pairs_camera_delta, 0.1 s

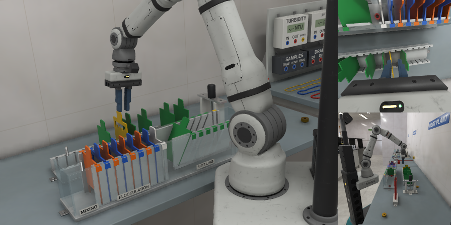R -151 -17 1292, -4 96 27, -84 12 -54, 17. Base. Camera 1422, -7 -94 -35

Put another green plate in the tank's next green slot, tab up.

position x=-50 y=+3 z=+11 rotation rx=+2.7 ry=+1.3 rz=-4.0
